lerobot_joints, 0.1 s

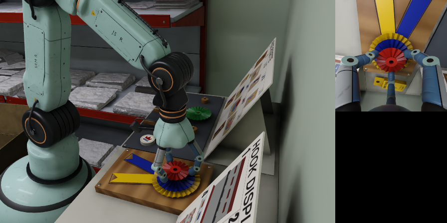R joints 26 -3 119 6 54 -78, 316 -152 55, 0 0 -100, 66 75 0, 65, tips 0 -40 146, 35 20 146, -35 21 147. Torso joints 153. Camera 319 -653 498, -2 87 -49, 100 0 -5
{"j1.pos": 26.2, "j2.pos": -3.3, "j3.pos": 119.2, "j4.pos": 6.0, "j5.pos": 54.0, "j6.pos": -77.9, "grip.pos": 46, "thumb_x.pos": 0.0, "thumb_y.pos": -39.8, "thumb_z.pos": 146.3, "index_x.pos": 34.9, "index_y.pos": 20.4, "index_z.pos": 146.5, "middle_x.pos": -35.2, "middle_y.pos": 20.6, "middle_z.pos": 146.5, "t1.pos": 153.0}

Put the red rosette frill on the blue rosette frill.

{"j1.pos": 26.1, "j2.pos": -3.1, "j3.pos": 119.3, "j4.pos": 6.0, "j5.pos": 53.7, "j6.pos": -77.8, "grip.pos": 35, "thumb_x.pos": 0.0, "thumb_y.pos": -31.0, "thumb_z.pos": 144.1, "index_x.pos": 23.9, "index_y.pos": 13.8, "index_z.pos": 143.7, "middle_x.pos": -24.2, "middle_y.pos": 14.0, "middle_z.pos": 143.8, "t1.pos": 153.0}
